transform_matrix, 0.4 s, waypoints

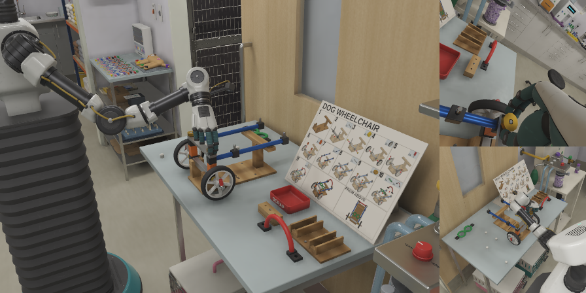R 480 -521 171, 0 0 -100, -27 -96 0, 24, tips 15 27 124, 24 65 126, 7 66 126, -10 42 57, -22 42 52. Base. Camera 0 -1630 734, 38 82 -42, 90 -44 -5
matrix: 0.962 -0.274 -0.001 0.480 -0.274 -0.962 -0.001 -0.521 -0.001 0.002 -1.000 0.171; gripper: 0.024; thumb: 0.015 0.027 0.124; index: 0.024 0.065 0.126; middle: 0.007 0.066 0.126; ring: -0.010 0.042 0.057; little: -0.022 0.042 0.052
base: 0.000 0.000 0.000

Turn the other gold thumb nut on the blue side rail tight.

matrix: 0.913 0.407 0.003 0.480 0.407 -0.913 -0.006 -0.522 0.000 0.007 -1.000 0.170; gripper: 0.036; thumb: 0.015 0.021 0.124; index: 0.024 0.073 0.126; middle: 0.007 0.073 0.126; ring: -0.010 0.042 0.059; little: -0.021 0.040 0.055
